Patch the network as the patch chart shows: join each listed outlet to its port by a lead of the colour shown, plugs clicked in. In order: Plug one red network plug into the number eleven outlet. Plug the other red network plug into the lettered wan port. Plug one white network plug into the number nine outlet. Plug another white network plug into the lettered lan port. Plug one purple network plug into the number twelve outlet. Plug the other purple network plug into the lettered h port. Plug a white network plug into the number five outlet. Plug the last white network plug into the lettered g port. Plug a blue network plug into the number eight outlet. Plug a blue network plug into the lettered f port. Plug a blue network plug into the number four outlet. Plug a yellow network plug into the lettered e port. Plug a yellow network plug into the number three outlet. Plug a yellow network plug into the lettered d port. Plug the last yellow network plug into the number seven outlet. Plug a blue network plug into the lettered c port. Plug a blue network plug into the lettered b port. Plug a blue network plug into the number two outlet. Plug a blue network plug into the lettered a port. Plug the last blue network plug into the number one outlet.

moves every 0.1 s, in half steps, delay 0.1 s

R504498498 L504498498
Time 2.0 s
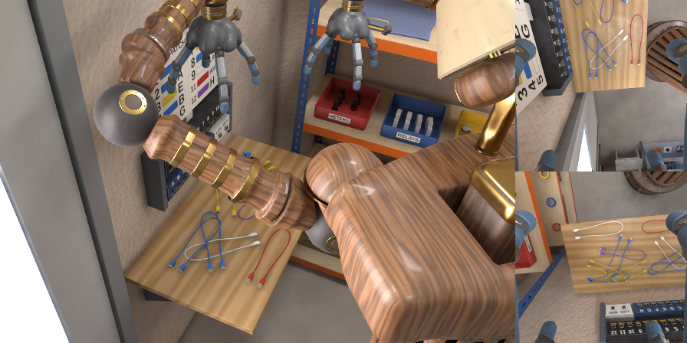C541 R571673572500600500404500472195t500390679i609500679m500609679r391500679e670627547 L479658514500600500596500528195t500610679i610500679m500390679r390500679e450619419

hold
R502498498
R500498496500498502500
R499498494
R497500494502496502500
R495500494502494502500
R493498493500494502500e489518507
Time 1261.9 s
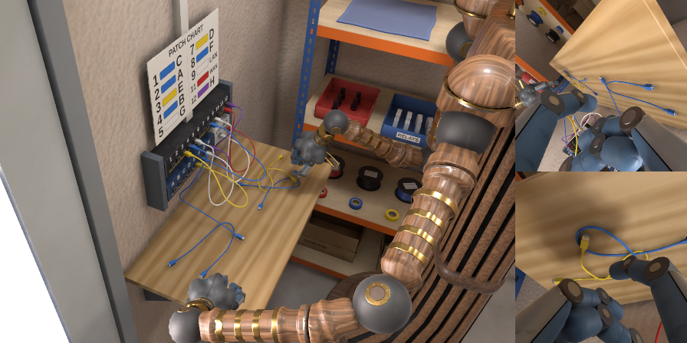C541 R549786586464590524407466489000t500521649i527500679m500476605r473500679e670764576 L491773441525557578482582446000t500479647i520500679m500525604r480499679e570692378

R509516511486534499500t500505494
R511516511486534499500t500505495 Lt500495491
R511518511484532499500t500505495
R511516511484532499500 Lt500495492
R509516511486532499500
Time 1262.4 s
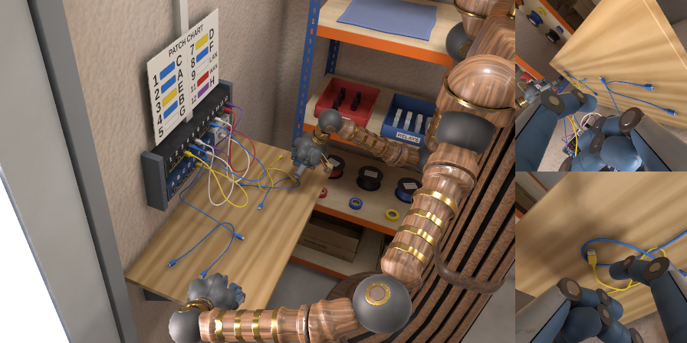C541 R552792588473594520409468528000t500520650i527500679m500475605r473500679e668764576 L491773441525557578482582446000t500479645i520500679m500524605r480499679e570692378

R509514511488530499500t500506492
R509512509488524501500t500506492 Lt500495495
R507508505492516501500 Lt500495495
R504504504494510501500 Lt500495495
Rt500505494 Lt500495495
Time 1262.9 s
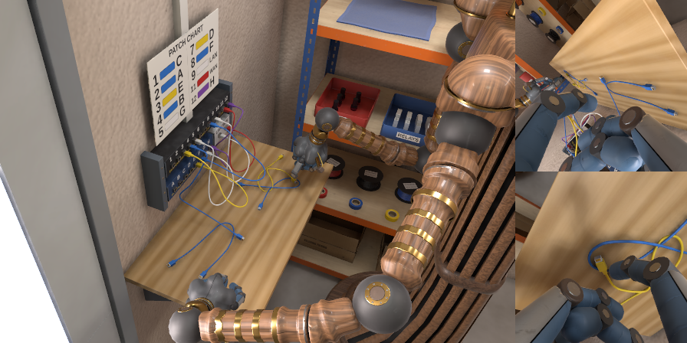C541 R554796590478596516419473552000t500521648i527500679m500476605r473500679e667764577 L491773441525557578482582446000t500479646i520500679m500525604r480499679e570692378

R502500502500502500500t500505495 Lt500495496
Rt500505495 Lt500495495
Lt500494491
Lt500495492
R496500502500504500500t500506492 Lt500495492
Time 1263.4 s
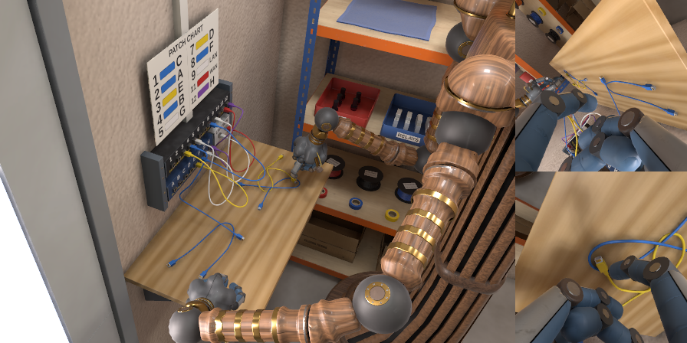C541 R554796591479597515421474555000t500520650i527500679m500476606r473500679e667764577 L491773441525557578482582446000t500479648i520500679m500524605r480499679e570692378

R488500503500510500500t500506492
R478500506500514502500
R470502507500520502500 Lt500495494
R461502508502526502500t500505494 Lt500495495
R455502508502530502500t500505495 Lt500495495
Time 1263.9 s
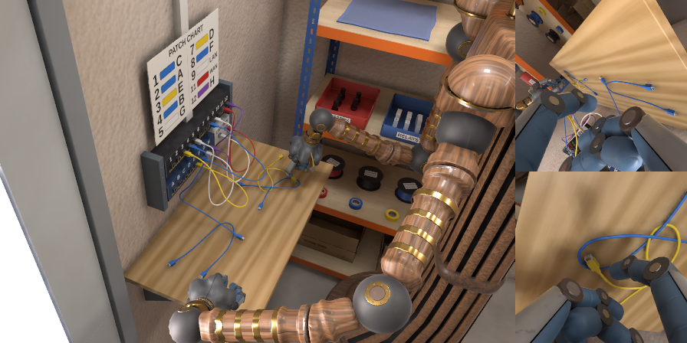C541 R549796592480596518428473564000t500521648i527500679m500475605r473500679e661764579 L491773441525557578482582446000t500479646i520500679m500525604r480499679e570692378

R455502508502532502500t500505495 Lt500495496
R455502508502530502500
R455502510502530502500 Lt500495492
R455500510502530504500t500506492
R461500508502526504500t500506492
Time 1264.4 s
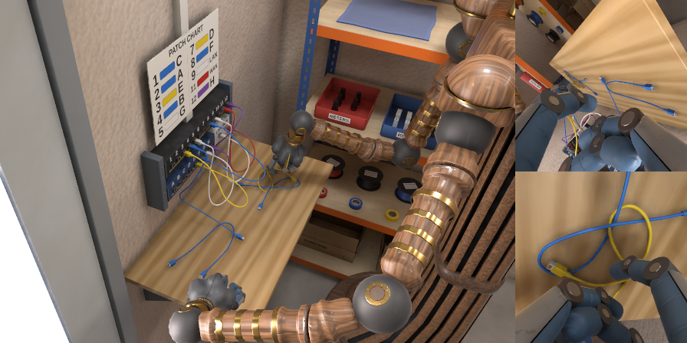C541 R536798594486596525450471581000t500520649i527500679m500476606r473500679e645763583 L491773441525557578482582446000t500479648i520500679m500524605r480499679e570692378

R468502507500522502500 Lt500495493
R478500506500516502500 Lt500495494
R486500503500510502500t500505494 Lt500495495
Rt500505495
Rt500505495 Lt500495495
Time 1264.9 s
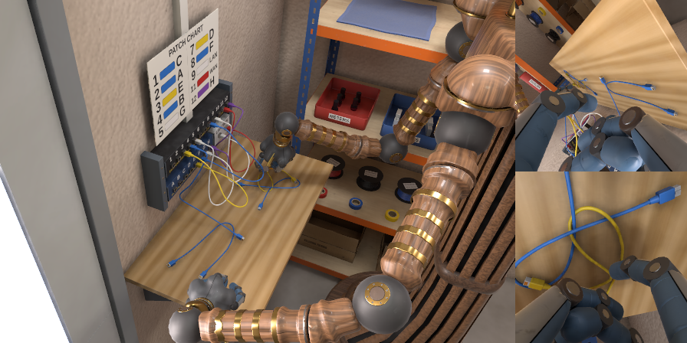C541 R528798595489595529466469589000t500521648i527500679m500475605r473500679e635760586 L491773441525557578482582446000t500479646i520500679m500525604r480499679e570692378

R502498502 Lt500495495
hold
Rt500506492 Lt500495492
Rt500506492
R502504502498500500500 Lt500495492
R502512502496500498500
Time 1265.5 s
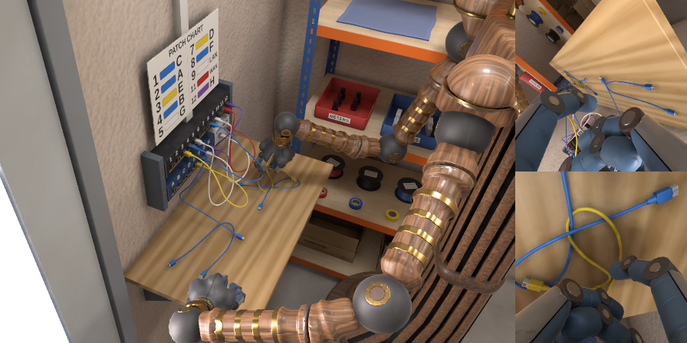C541 R527798596489595529467469589000t500521648i527500679m500476605r473500679e635760586 L491773441525557578482582446000t500479646i520500679m500524604r480499679e570692378

R500524504492500497500t500505494 Lt500495494
R499532506490500497500t500505495 Lt500495495
R501534508492500497500t500505495 Lt500495495
R503528506494500499500 Lt500495495
R502518502 Lt500495495
